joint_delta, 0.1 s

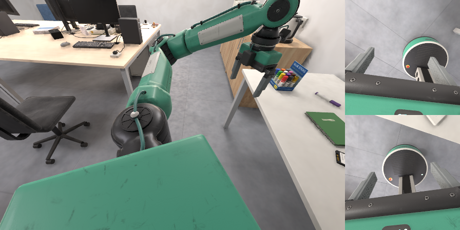R joints 98 21 -62 112 -70 115 -82, 421 -42 306, 0 0 -100, 0 -100 0, 110. L joints 97 71 -66 117 107 -115 51, 445 376 265, 0 0 -100, 0 -100 0, 110. Torso joints 456. Base. Head 72 46. Camera 78 78 519, 22 66 -72, 95 -31 0

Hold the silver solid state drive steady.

R500500500500500500499500 L500499500500500500500500 B544528467
